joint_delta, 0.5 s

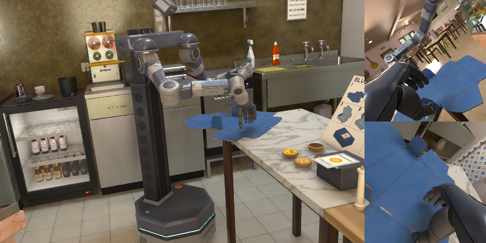R joints 30 68 -79 63 98 -72 -67, 542 -83 856, 0 0 -100, -3 100 0, 73, tips 15 3 124, 21 90 125, 4 93 126, -12 91 122, -27 93 108. L joints 78 38 -67 97 108 -101 -74, 355 184 934, -2 -53 -85, 5 85 -53, 40, tips 14 -19 124, 21 -74 125, 4 -74 125, -12 -75 122, -28 -77 109. Torso joints 557. Base. Camera 1130 -1536 1335, -53 80 -28, 85 53 -8

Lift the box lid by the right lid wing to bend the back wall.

R484489502423518471390501t500499500i500500500m500498500r500500500l500500500 L714443263390545478277506t501503500i500497500m500497500r500498500l500498500 B500500500
